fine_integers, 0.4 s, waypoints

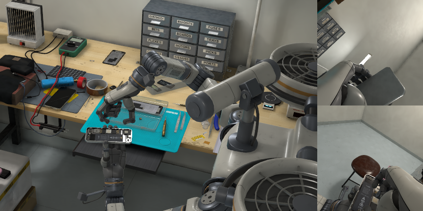R 428 -90 966, -7 27 -96, 94 33 3, 24, tips 17 19 107, 16 74 108, 6 43 74, -10 41 66, -21 39 60. L 458 -88 914, 9 1 100, -33 94 2, 65, tips 16 -7 124, 21 -87 125, 4 -87 125, -13 -87 121, -27 -83 109. Camera -4 1098 1894, 21 -80 -56, -96 -29 6
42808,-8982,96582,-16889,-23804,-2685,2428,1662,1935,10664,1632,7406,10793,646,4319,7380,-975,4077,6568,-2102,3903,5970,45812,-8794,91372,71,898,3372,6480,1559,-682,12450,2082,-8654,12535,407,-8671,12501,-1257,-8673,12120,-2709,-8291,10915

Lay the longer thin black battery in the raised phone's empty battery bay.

40790,-8123,97351,-11363,-26923,-1661,2477,1687,1840,10658,1601,7429,10800,647,4320,7391,-977,4072,6524,-2162,3912,5930,43354,-8779,91549,110,1027,-678,5002,1600,-4380,11751,2112,-6598,12340,404,-7461,12328,-1207,-8079,12096,-2716,-8284,10917
